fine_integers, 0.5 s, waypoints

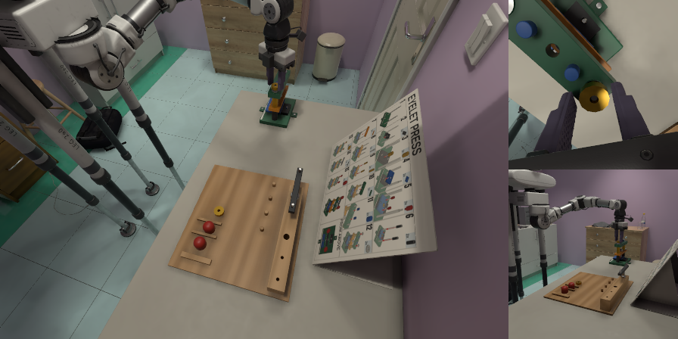R 721 192 171, 1 0 -100, 84 -55 0, 37. Base. Camera 851 -489 639, -19 56 -81, 97 26 -5
72093,19236,17131,27612,14925,69,3709,0,0,0

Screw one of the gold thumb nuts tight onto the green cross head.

72073,19178,17130,15271,27374,15,3709,3,0,0
